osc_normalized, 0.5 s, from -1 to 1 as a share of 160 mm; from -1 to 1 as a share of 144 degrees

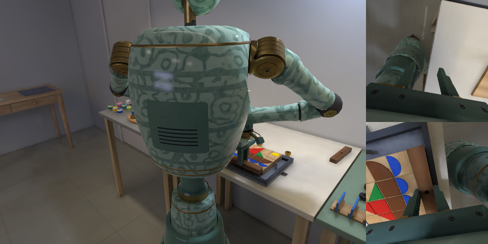R 168 -187 58, 0 0 -100, -85 52 0, 30. L 273 125 86, 1 1 -100, 81 -58 1, 49. Base. Camera -774 -186 628, 89 25 -38, 25 -97 -4

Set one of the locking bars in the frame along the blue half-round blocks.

[0.000, 0.000, -0.024, 0.000, 0.000, 0.000, 0.64, 0.000, 0.000, 0.000, 0.000, 0.000, 0.000, 0.10, 0.000, 0.000, 0.000]
